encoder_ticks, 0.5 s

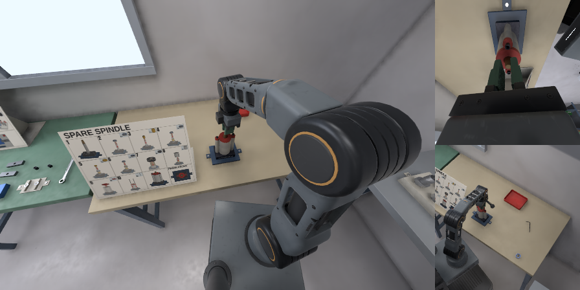R joints -25 7 108 0 65 -89, 419 166 185, 0 0 -100, -91 -41 0, 15. Torso joints 465. Base. Head 5 54. Camera 13 173 633, 58 5 -81, 9 -100 0
1764,2130,3278,2045,2783,1032,15,465,0,0,2048,2107,2665

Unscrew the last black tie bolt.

1701,2150,3261,2047,2783,1826,15,465,0,0,2048,2106,2664
